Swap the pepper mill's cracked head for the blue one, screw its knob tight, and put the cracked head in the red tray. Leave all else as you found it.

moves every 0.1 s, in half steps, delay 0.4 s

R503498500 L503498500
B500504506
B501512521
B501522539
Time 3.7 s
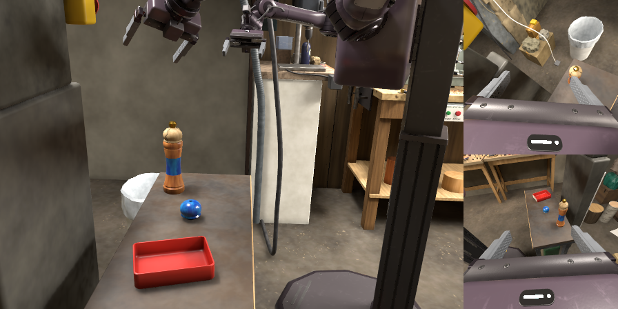C519 R512526587481543412402498520110e604500654 L456517482447567551584533543110e561471410

B502529550
B502530550
B501523539
B500512520
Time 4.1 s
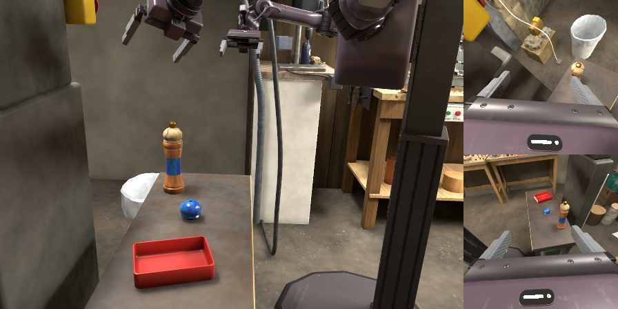C519 R507526578486543411401498514110e594500649 L457516470444568548581534548110e565471403

hold
hold
hold
hold
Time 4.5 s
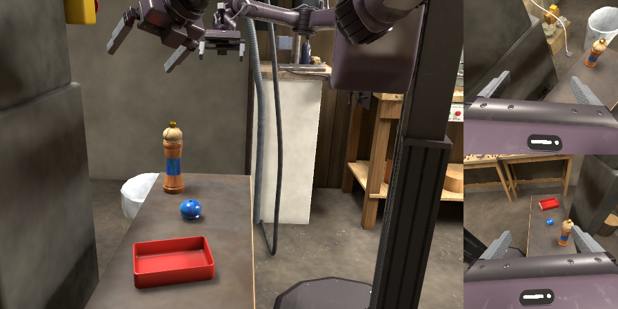C519 R495526553497544410400498502110e576500638 L458518440439567542575532558110e574471390

hold
R501498493
hold
hold
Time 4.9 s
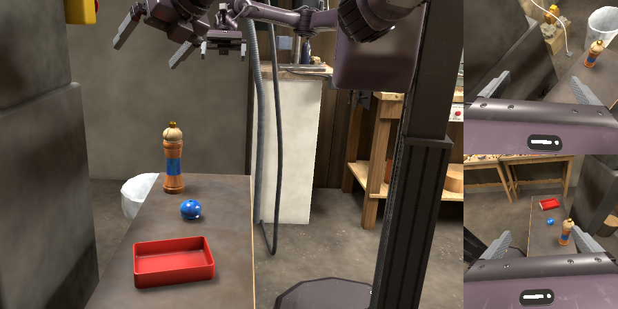C519 R497526558497543410400498503110e575500638 L459516444439567541575533557110e574471390

hold
R497522489499508501500 L504510525490506499497
R489546471499516501500 L505524548480514498491
R485564460497522503500 L505534569472524499500
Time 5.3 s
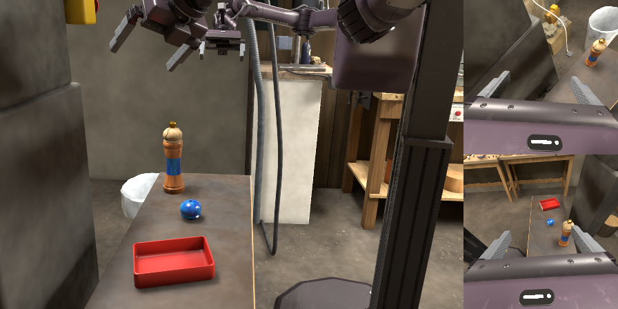C519 R496526555497543410400498502110e575500637 L459517442439567542575533557110e574471390

R485568457496528504500 L505536578467528497488
R491554468496524502500 L507528561474522496500
R496532480496514502500 L508514536483514498500e428562505
R499522486497510503500 L507508525487512499500e431580511
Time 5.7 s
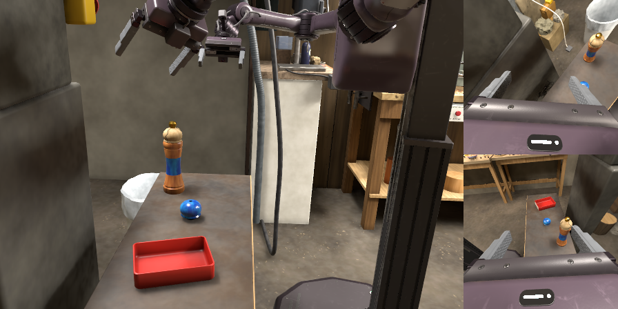C519 R494533552490543410401497510110e576503638 L459520449442572539579538548101e569471389

R501522487499510501500 L507510519490510499500e429598516
R499522489499510501500 L507512519491510498500e430596523
R497522489499510501500 L505510524489510498500e436562529
R498522487499510501500 L507508528487512499492e450520525
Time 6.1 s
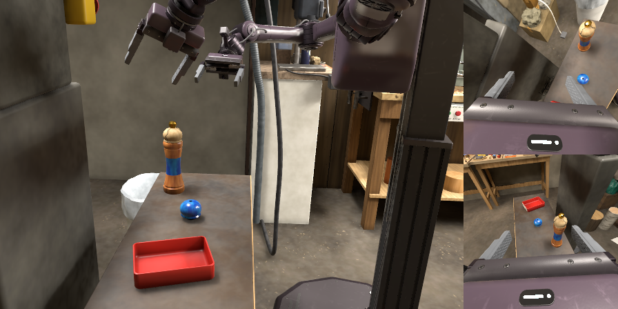C519 R492543545476540411403496525110e580512637 L459525461450580534586543528094e552481390

R499522489499510501500e500506497 L507508528489512498500e464492519
R501522490499510501500e504516496 L508508526490512496500e468480517
R500522492496510502500e505522494 L506506527489512498500e470478519
R498522490496510502500e501512496 L504508525489514498500e470476519
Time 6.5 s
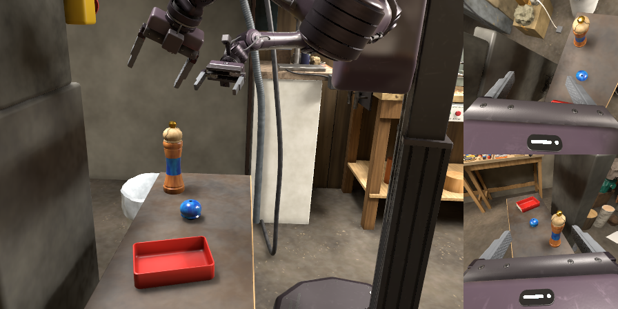C519 R491549542469539413405496532110e582515637 L460528466454583531589543518094e538497394

R498524490499510501500e503518494 L504510525489514498500e471476520
R499522489499512501500e504522493 L504510525490512496500e470478521
R498526487496512502500 L504510531487514496493e465476527
R493546481493520505500 L508520553480528493500e446460548
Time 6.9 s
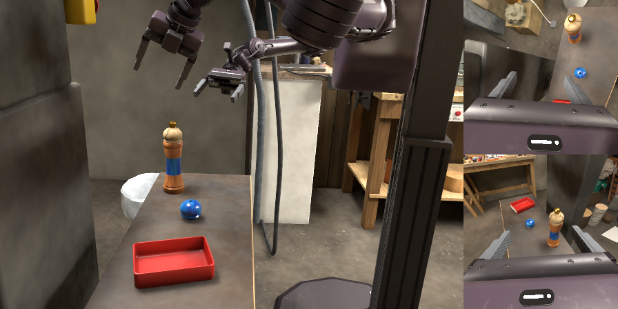C519 R490554540462537415408496539110e583518636 L461530472458586528591542505086e532494397

R489572474492530506500 L509530576470542489493e426444576
R486584471490534505500 L510534587468548487500e423438597
R483584471489536506500 L512538589471548484494e433436607
R481586470489534506500 L511542586475546483500e445438617
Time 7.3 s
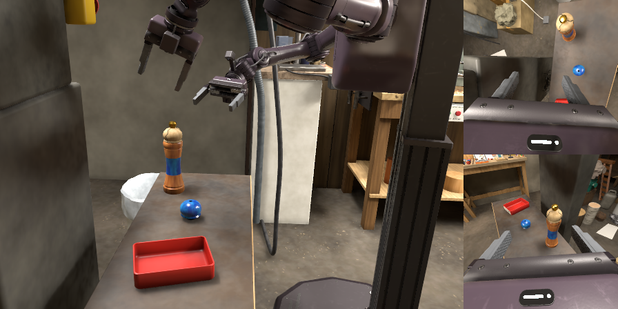C519 R489560537454534418412495548110e584522635 L461533478465590524592539490079e526489401

R480584468489532506500 L511544583478546483494e457444623
R471578466490530508500 L511550575479544484500e468454625
R464568465492526506500 L510556563484540485500e478466620
R460544467493518505500 L508554539489530488500e485492586
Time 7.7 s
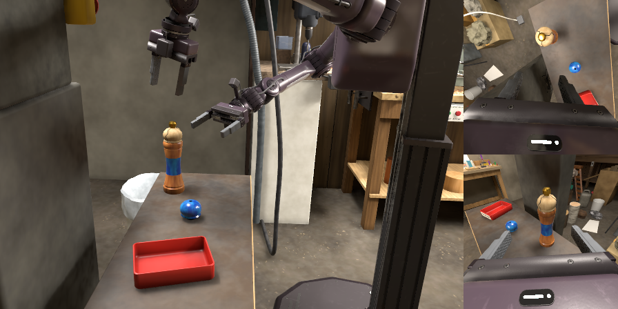C519 R485578530433526430427497569110e587535628 L462542497482598513584522451066e510475420

R463520472497510503500 L504546517494518492500e488512549
R478506483 L504528504498508496500
R493498493 L503508500
hold
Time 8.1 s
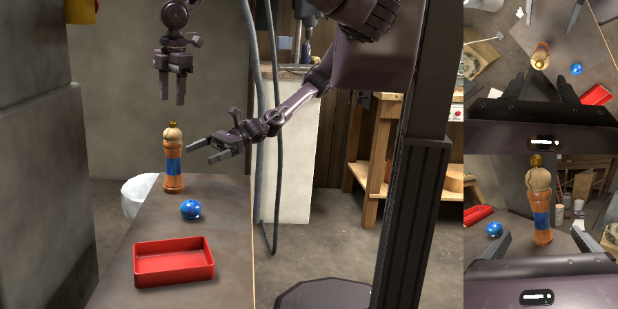C519 R478594523420519444443500582110e585551613 L464553512497600501566503425060e503465447

hold
hold
hold
hold
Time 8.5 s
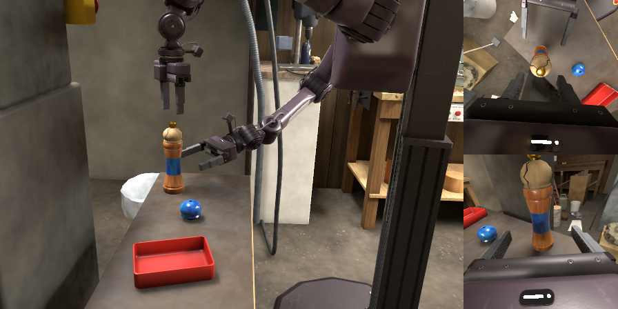C519 R474596520418518446445500583110e582554606 L464558513500600500562500421060e501466453

L504498498
hold
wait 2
R480502487 L501504499500502500493
R455506473499500501462 L501508499500502500484
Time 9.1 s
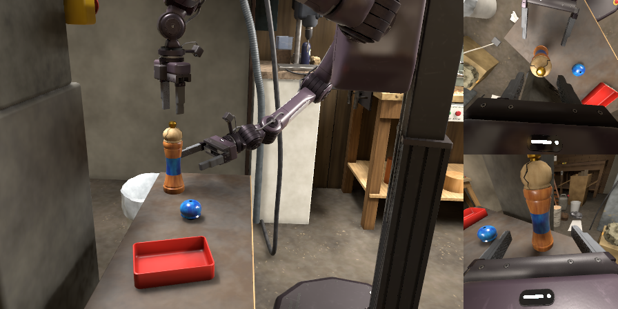C519 R474596520418518446445500583110e582554606 L464558513500600500562500422060e501466452

R440508462 L500512497500502500500
R438510458500500500460 L500514497500504500478
R449506464 L501512499
R466504478 L503508500500502500500
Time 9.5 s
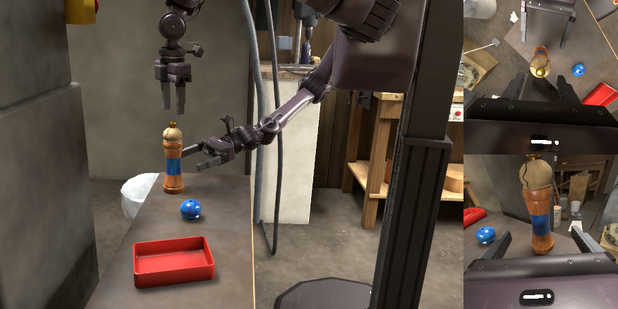C519 R471596518418517446445500583110e581555605 L464559513500600500561500421060e501467452

R487500491500500500461
R499498499
hold
R501498501500500500460
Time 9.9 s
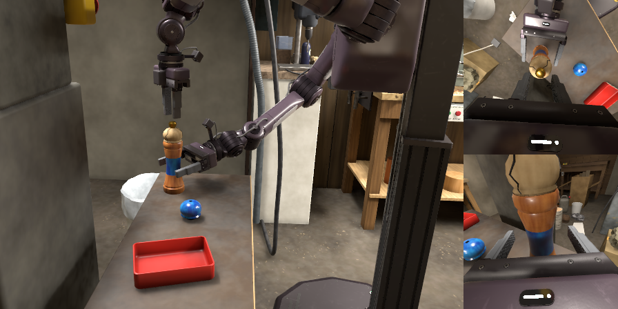C519 R458598510418517446445500583090e570556593 L463562513500600500560500420038e501468452

R501498501500500500460
R503498500500500500460
R503498500500500500490
R503498500500500500490
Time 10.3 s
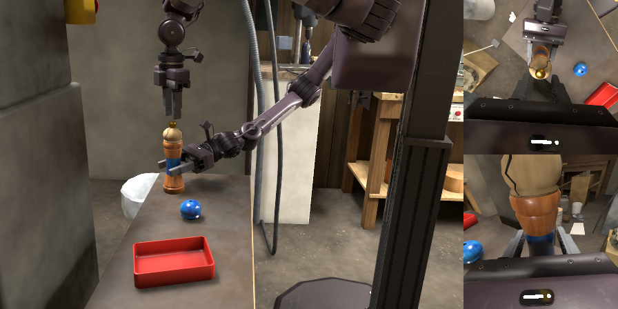C519 R457599509418517445445500583051e569556590 L463562513500600500560500420038e500468452

R503498500500500500490
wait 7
R504496501
hold
L504498501
hold
hold
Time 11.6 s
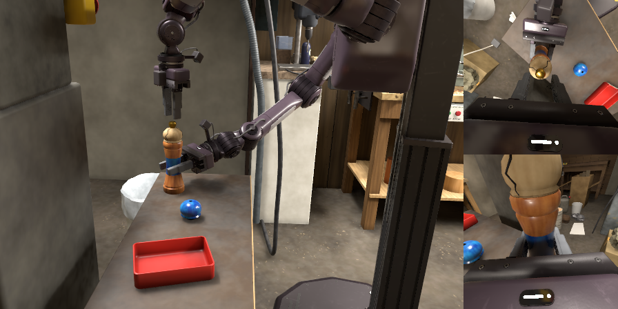C519 R457599509418517446445500583040e569556590 L463562513500600500560500420038e500468452

L503512500500496500496
L503526500500490500493
L503526500500490500500
L504520501500492500492
R503496500 L504514501500494500500
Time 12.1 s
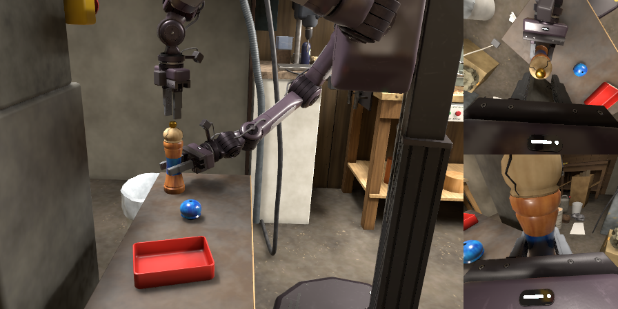C519 R457599509418517446445500583040e569556591 L463562513500600500560500420038e500468452

L504510501500496500500
hold
L503500500
L503498500499500501470
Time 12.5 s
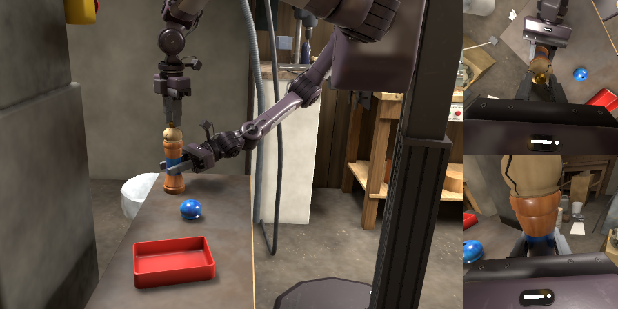C519 R457599509418517446445500583040e569556591 L464568513500600500565500424030e499471453

hold
hold
hold
hold
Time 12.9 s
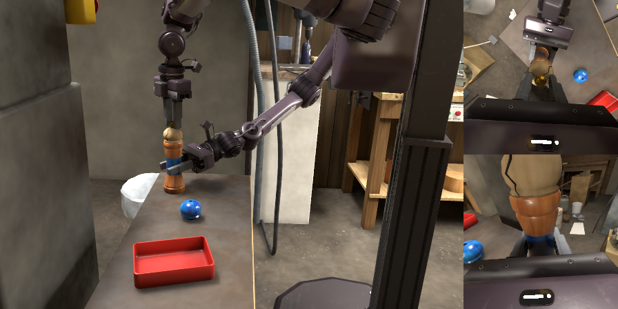C519 R457598509418517446445500583040e569556591 L464569513500600500566500425023e499472453

hold
L503498500500454500500
L503498500500406500500
L503498500500390500500
L503498500500390500500e497510503
L504498501500388500500
L504498501500390500500e499500507
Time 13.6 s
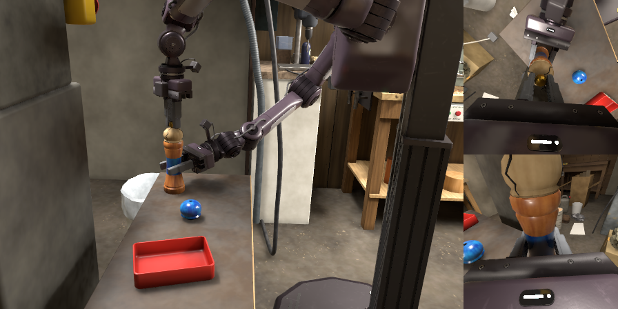C519 R457598509418517445445500583040e569556591 L464569513500600500576500435020e499473453

L504498501500390500500e500496506
L503498500500390500500e500496506
L503498500500390500500
L503498500500388500500e499504504
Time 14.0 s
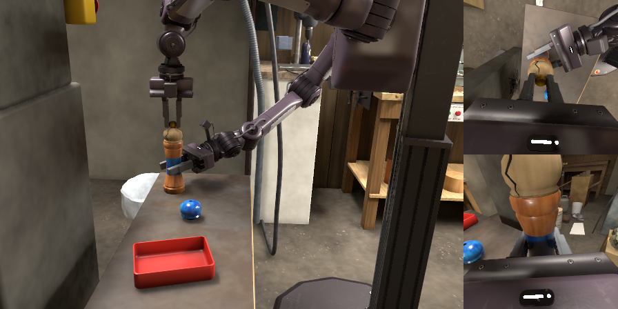C519 R457598509418517446445500583040e569556591 L464569513500600500599500512020e498476451

L504498501500388500500e499500507
L504498501500390500500e499498510
L504498501499390499500e499502507
L503498500500390500500e499502507
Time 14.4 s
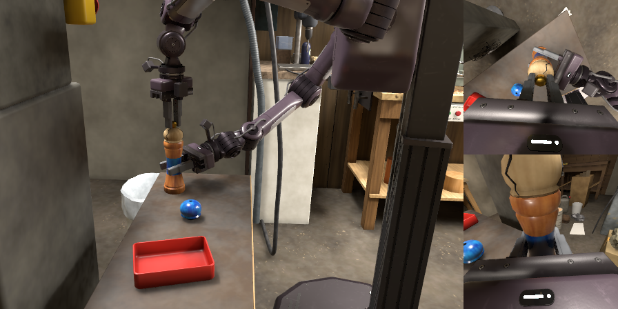C519 R457598509418517446445500583040e569556591 L464569513500600500558500582020e498476451

L504498501500390500500e498506509
L504498501500388500500e497508506
L504498501500390500500e499502507
L503498500500390500500e499502507
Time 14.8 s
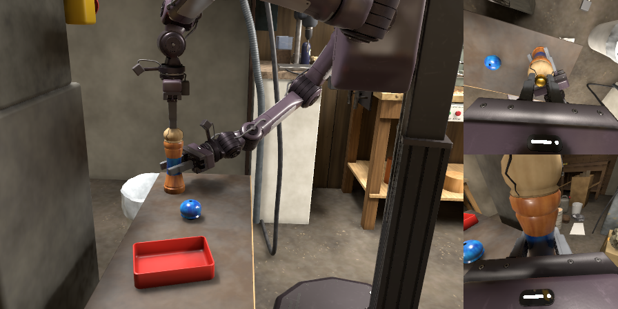C519 R457598509418517445445500583040e569556591 L464569513500600500477500597020e498476452

L503496500500390500500e499502507
L503498500500390500500e499502504
L504498501500388500500e499500507
L504498501500388500500e498504509
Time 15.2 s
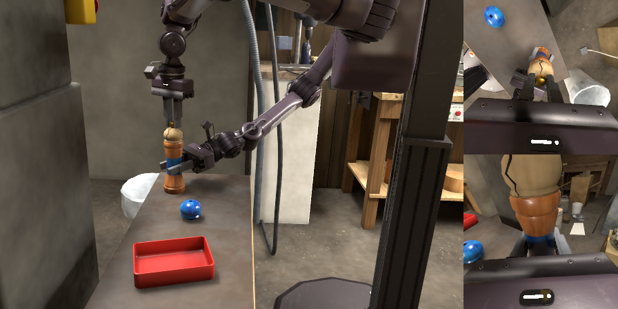C519 R457598509418517445445500583040e569556591 L464569513500600500413500549020e498476451

L504498501500390500500e499502507
L503498500501390499500
L503496500501390499500e499502504
L503498500500398500510
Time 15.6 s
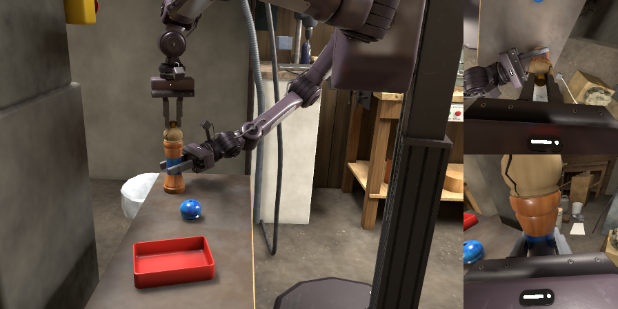C519 R457598509418517445445500583040e569556591 L464569513500600500405500468020e498476451

L504498501500436500509
L503498500500476500500
hold
hold
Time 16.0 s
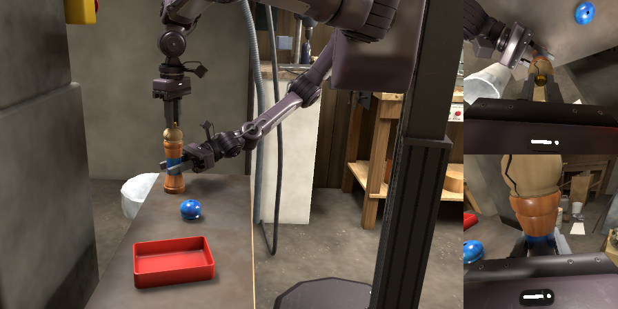C519 R457598509418517446445500583040e569556591 L464569513500600500461500408020e498476451

hold
hold
hold
L504498501500548500500e502486510
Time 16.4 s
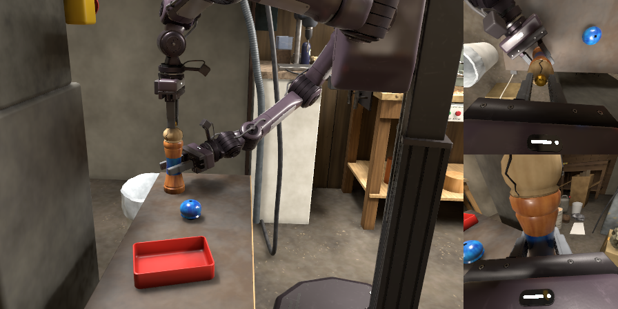C519 R457598509418517446445500583040e569556591 L464569513500600500489500401030e498478451

L504498501500594500500
L504498501500608500500
L503498500500610500500e505476515
L501498501500610500500
L503498500500610500500
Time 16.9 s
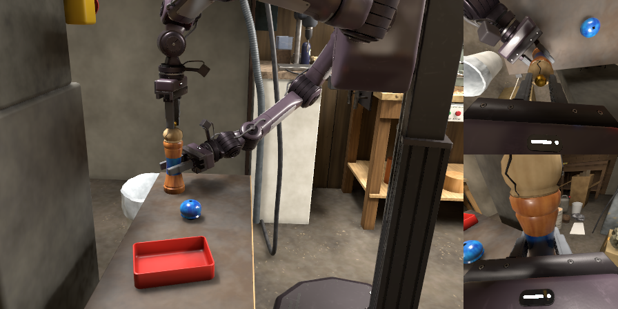C519 R457598509418517446445500583040e569556590 L464569513500600500465500406029e498476451

L504498501500610500500
L503498500500610500500e502490513
L503498500500610500500e499504507
L503498500500610500500
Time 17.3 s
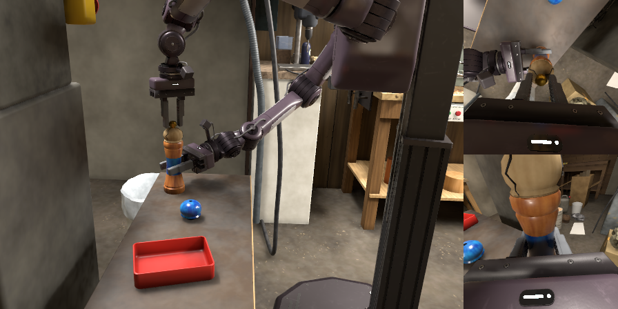C519 R457598509418517446445500583040e569556590 L464569513500600500407500463029e499471453

L503498500501610501500e499502504
L501496501501612501500e496508502
L503498500500612500500
R503498500 L503498500500610500500e497506506
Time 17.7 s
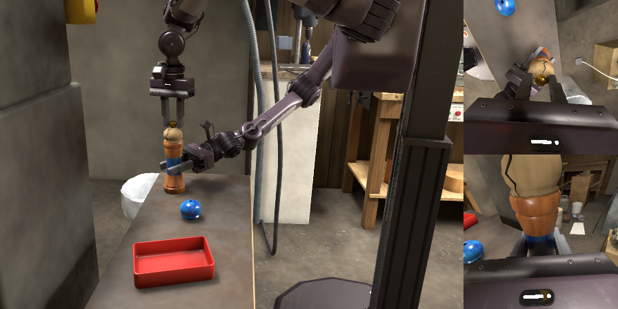C519 R457599509418517446445500583040e569556591 L464569513501600500410501544029e500469455

L504498501500610500500
L503500500500610500500e499504504
L503498500501612501500
L503498500501610501500e499504504
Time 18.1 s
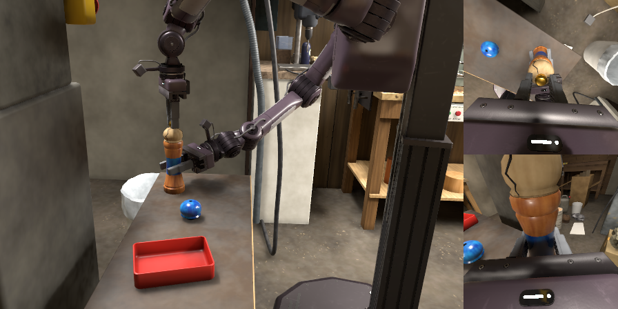C519 R457598509418517446445500583040e569555590 L464569513501600500473500596029e500468455

L501496501500610500500e496510504
L503500500500610500500
L503498500500610500500e499504504
L504498501500610500500
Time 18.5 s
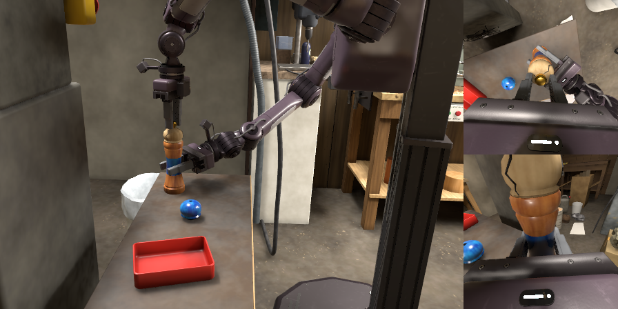C519 R457599509418517446445500583040e569556590 L464569513500600500553500585029e500468455

L503498500500610500500e497506506
L501496501501610501500
L503498500500610500500e499502504
L503498500500604500500
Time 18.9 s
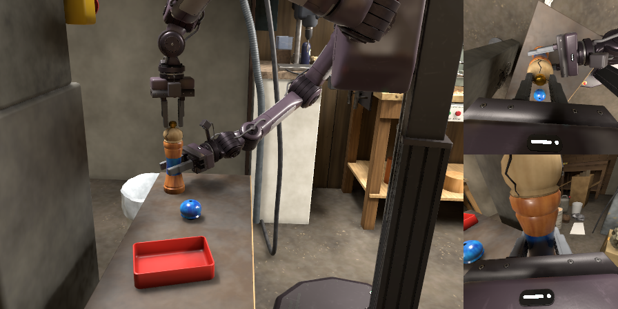C519 R457599509418517446445500583040e569556590 L464569513501600500598499517029e500468455

L503500500500564500500
L503498503500522500500
L504498501500504500500
L503498500500500500471
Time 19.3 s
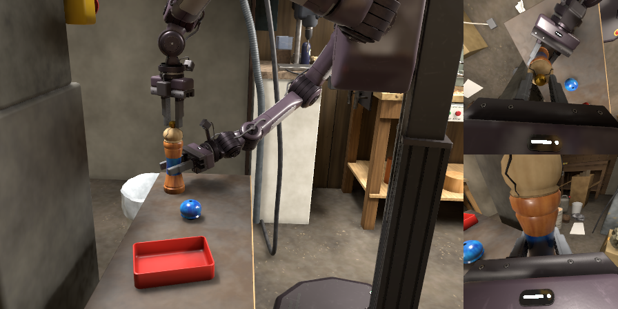C519 R457599509418517446445500583040e569556590 L464569513501600500573500432029e500468455

hold
hold
hold
hold
hold
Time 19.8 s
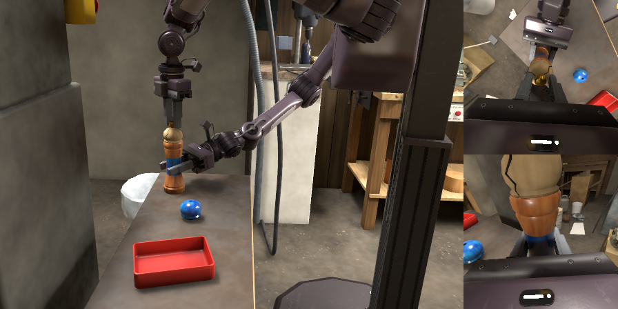C519 R457599509418517446445500583040e569556590 L464569513501600500566500425029e501467455

hold
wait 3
L503498500500492500500
L503498500500454500500
L503498500499412501500
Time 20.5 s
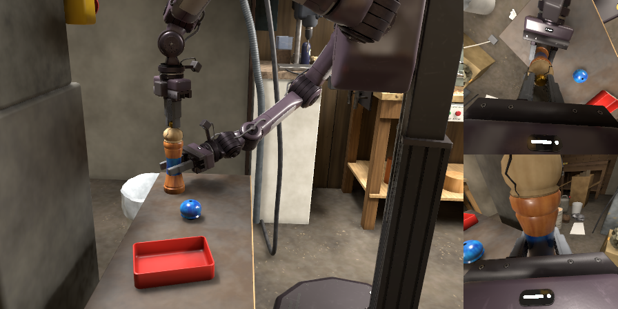C519 R457599509418517446445500583040e569556590 L464569513501600500566500425021e501467455

L503498500499392501500
L503498500500390500500
L503498500500390500500
L504498501500390500500
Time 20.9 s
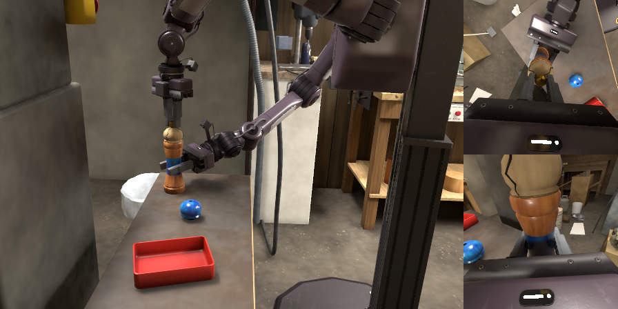C519 R457598509418517445445500583040e569556590 L464569513500600500582500443021e500468455

L504498501500390500500e496518502
L503498500500390500500e499502507
L503498500500388500500
L504498501499390499500e499500507
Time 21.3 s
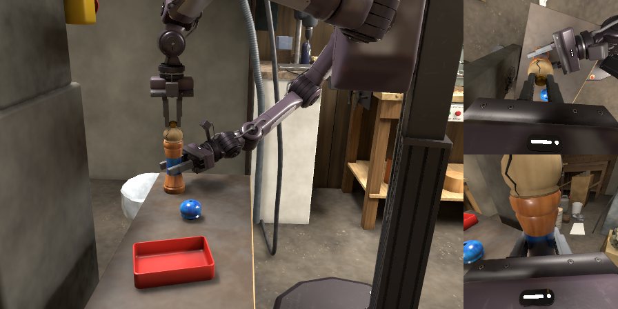C519 R457598509418517445445500583040e569556590 L464569513500600500597500523021e499474452

L506498500499390499500e499498510
L504498501500390500500e499500507
L504498501500388500500e498506509
L503498500500390500500e499500507
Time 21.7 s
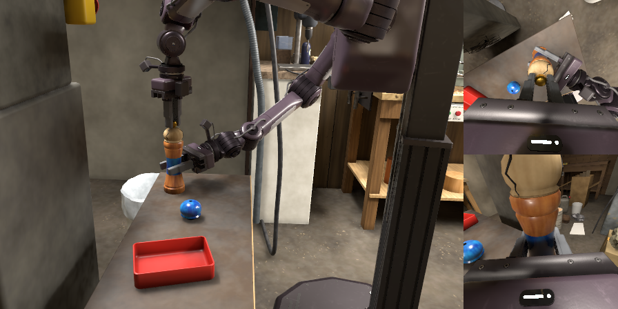C519 R457598509418517446445500583040e569556591 L464569513500600500539500592021e498476451

L503498500500390500500e499500507
L504498501499390499500e499502507
L504498501499390499500e499504507
L504498501500390500500e499500507
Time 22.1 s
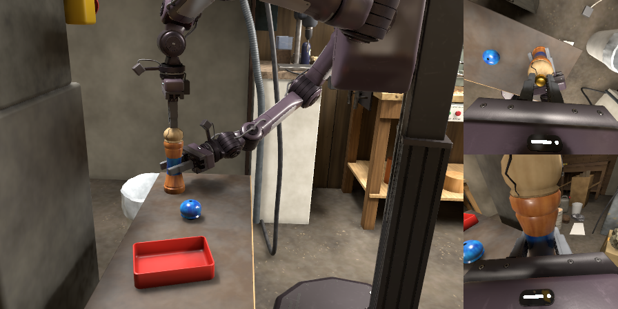C519 R457598509418517445445500583040e569556591 L464569513500600500467500594021e498476451

L504498501500390500500e499500507
L503498500499388499500e499500507
L503498500499388499500e499504507
L503498500500390500500e499502507
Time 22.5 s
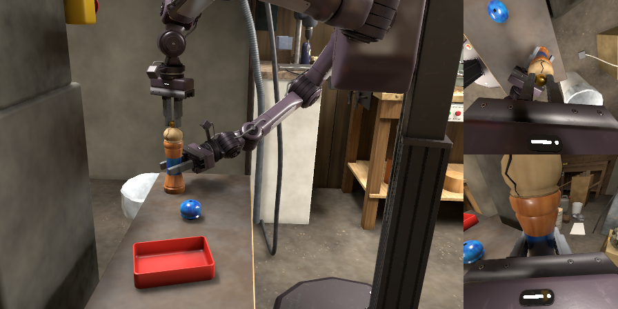C519 R457598509418517445445500583040e569556591 L464569513500600500408500540021e498476451

L504498501500390500500e499504504
L504496501500390500500e499500507
L503498500501390499500
L503498500501396499510e496516502
